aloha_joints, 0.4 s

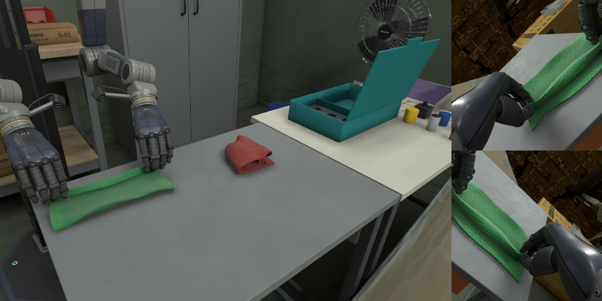R joints -11 -7 -12 98 -23 -43 28, 463 -82 848, 25 2 -97, 97 7 25, 3, tips 14 40 123, 22 57 126, 4 58 125, -13 61 123, -30 61 110. L joints -4 -2 0 94 21 -43 -27, 495 115 848, 23 -10 -97, -90 36 -25, 4, tips 15 -38 123, 21 -57 126, 4 -57 125, -13 -58 123, -30 -61 110. Torso joints 669. Base. Camera 1084 -205 1262, -62 61 -49, 68 73 3
[-0.068, -0.033, -0.005, 1.637, 0.362, -0.758, -0.466, 0.04, 0.015, -0.038, 0.123, 0.021, -0.057, 0.126, 0.004, -0.057, 0.125, -0.013, -0.058, 0.123, -0.030, -0.061, 0.110, -0.188, -0.123, -0.213, 1.713, -0.403, -0.755, 0.485, 0.03, 0.014, 0.040, 0.123, 0.022, 0.057, 0.126, 0.004, 0.058, 0.125, -0.013, 0.061, 0.123, -0.030, 0.061, 0.110, 0.669, 0.000, 0.000, 0.000]

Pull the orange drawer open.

[-0.068, -0.003, -0.008, 1.737, 0.266, -0.944, -0.359, 0.40, 0.015, -0.021, 0.124, 0.021, -0.073, 0.125, 0.004, -0.074, 0.125, -0.012, -0.073, 0.121, -0.028, -0.074, 0.109, -0.177, 0.003, -0.198, 1.799, -0.199, -1.066, 0.274, 0.44, 0.015, 0.018, 0.124, 0.021, 0.075, 0.125, 0.004, 0.075, 0.125, -0.012, 0.074, 0.122, -0.028, 0.077, 0.109, 0.669, 0.000, 0.000, 0.000]
